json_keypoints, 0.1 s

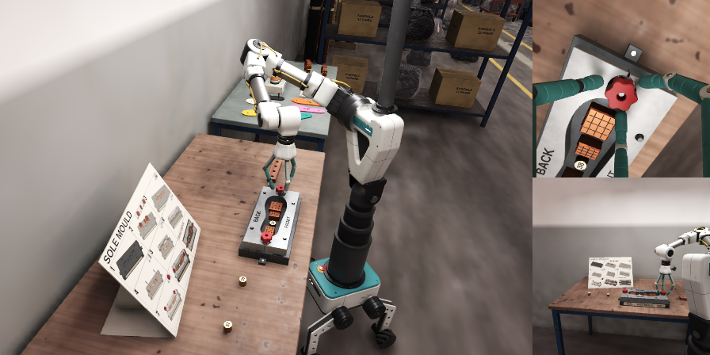R 345 -70 80, 0 0 -100, -81 59 0, 47, tips 0 -30 199, 25 15 199, -26 15 199. Base. Camera 876 993 900, -34 -77 -55, -93 36 7
{"arm": {"points": [344.7, -70.4, 200.4, 371.7, -89.9, 80.4, 318.1, -50.4, 80.5], "thumb": [0.0, -30.0, 199.0], "index": [25.4, 15.1, 198.8], "middle": [-25.7, 14.6, 199.3]}, "base": [0.0, 0.0, 0.000]}

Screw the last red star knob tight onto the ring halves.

{"arm": {"points": [343.9, -69.3, 200.6, 378.3, -70.8, 80.8, 311.0, -68.1, 80.4], "thumb": [0.0, -29.3, 198.9], "index": [25.5, 15.3, 198.8], "middle": [-25.1, 14.6, 199.2]}, "base": [0.0, 0.1, 0.000]}
